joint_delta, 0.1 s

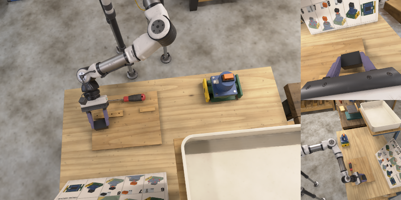R joints 3 86 111 99 156 78 -106, 726 -436 41, 80 -22 -55, -27 -96 0, 56. Torso joints 671. Base. Camera 1072 -254 995, -34 6 -94, 43 90 -9

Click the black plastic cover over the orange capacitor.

R500500498500498501499490
